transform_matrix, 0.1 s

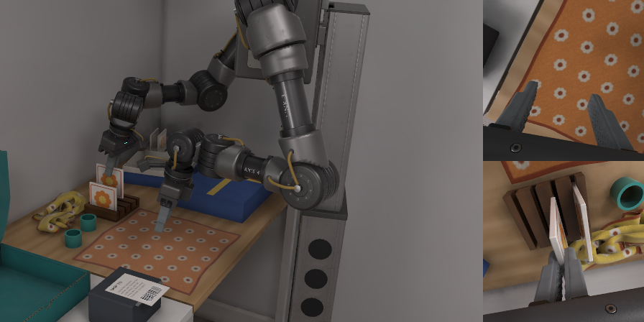R 495 -30 891, 26 -7 -96, 28 96 1, 5. L 273 235 893, 24 0 -97, 1 -100 0, 60. Base. Camera -28 1491 1560, 9 -93 -36, -99 -12 7
right matrix: -0.925 0.275 0.261 0.495 0.267 0.961 -0.068 -0.030 -0.270 0.007 -0.963 0.891; gripper: 0.005
left matrix: 0.970 0.006 0.245 0.273 0.006 -1.000 0.002 0.235 0.245 0.000 -0.970 0.893; gripper: 0.060
base: 0.000 0.000 0.000

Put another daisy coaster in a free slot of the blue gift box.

right matrix: -0.869 0.430 0.244 0.491 0.414 0.903 -0.118 -0.077 -0.271 -0.002 -0.963 0.902; gripper: 0.000
